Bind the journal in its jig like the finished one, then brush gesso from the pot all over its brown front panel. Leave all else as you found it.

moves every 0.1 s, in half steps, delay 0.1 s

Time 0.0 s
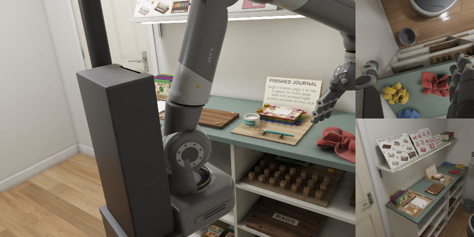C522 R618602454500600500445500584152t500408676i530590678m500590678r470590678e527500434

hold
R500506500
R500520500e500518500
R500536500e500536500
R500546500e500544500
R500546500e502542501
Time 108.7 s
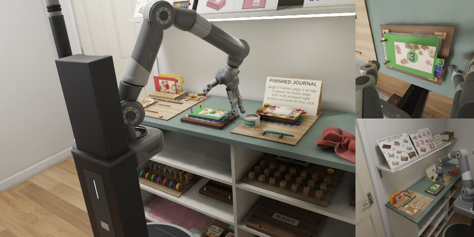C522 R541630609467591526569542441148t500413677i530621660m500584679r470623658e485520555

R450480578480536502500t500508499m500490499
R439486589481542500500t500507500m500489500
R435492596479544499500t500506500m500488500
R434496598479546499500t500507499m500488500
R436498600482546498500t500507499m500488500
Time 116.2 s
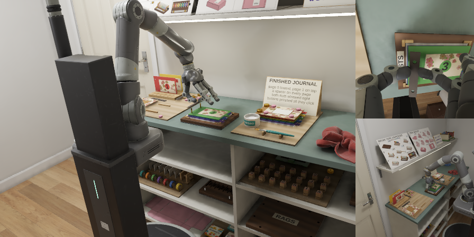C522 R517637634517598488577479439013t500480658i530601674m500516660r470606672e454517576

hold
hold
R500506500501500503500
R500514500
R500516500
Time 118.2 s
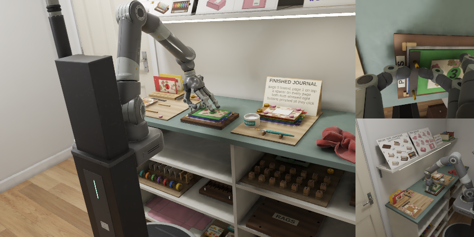C522 R517646633515598488577481439015t500479658i530601674m500518660r470606672e456519581

Rt500496500i500516490r500513491
Ri500516489r500513491
Ri500513490r500511491
Ri500509493r500507494
R500498500i500506495
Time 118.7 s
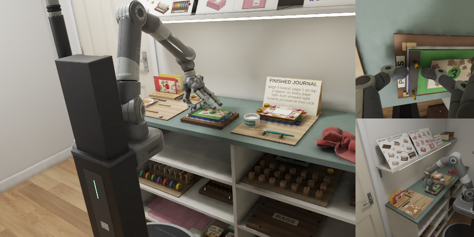C522 R517646633515598488577481439025t500475658i530620661m500523660r470619662e456519581

R500486500501500503500i500503497r500505496
R500474500502500505500
R503466497509500511500
R503466497515500518500
R503470497515500518500
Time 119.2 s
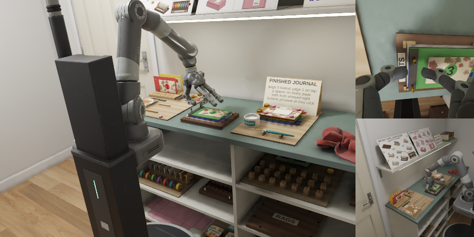C522 R517641633511599491578486439025t500474658i530624657m500523660r470624657e456518577

R503478499512500515500
R500488500
R500496500501500503500
hold
hold
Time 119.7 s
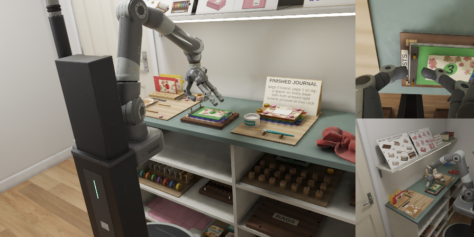C522 R517636633500600500579500438025t500474658i530624657m500523660r470625657e458516572

Rm500501500
Rt500493508i500496504m500508507r500495504
Rt500475518i500485511m500529518r500485511
Rt500450520i500474518m500551519r500475517
Rt500447511i500472516m500556509r500473516
Ri500480510r500480510
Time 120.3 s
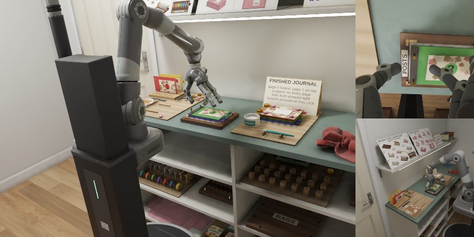C522 R517636633500600500579500438078t500451676i530610668m500552678r470611668e458516572

Rt500477496m500518497
Rt500488497
hold
R498496499502498501500t500502499i500494501m500496500r500495501
R492478499507492505500t500511500i500487501m500488500r500487501
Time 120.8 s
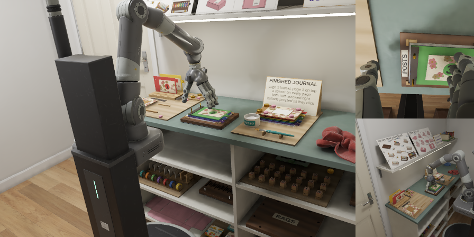C522 R517636633500600500579500438152t500408676i530591678m500590678r470591678e458516572

R484458499513484511500t500511499i500488500r500488500
R480448502517478512500t500509499i500490499m500490499r500490499
R480450510519476513500t500507499i500490499m500490499r500490499
R481456519521474514500t500507500i500489500m500489500r500489500
R485464524521476512500t500507500i500488500m500489500r500488500
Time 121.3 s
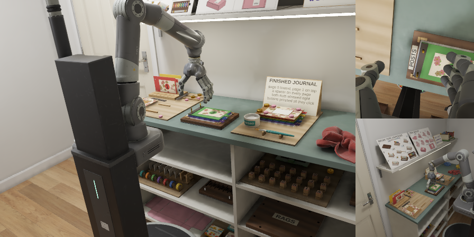C522 R513626634491599512587514452128t500422676i530573678m500574678r470573678e457514563

R487472531521476512500t500507500i500487500m500488500r500488500
R488476540524476510500t500508500i500488500m500489500r500488500
R491484550526476511500t500508500i500488500m500488500r500488500
R492490559526476509500t500509500i500488500m500488500r500488500
R495498581533472509500t500510500i500488500m500488500r500488500
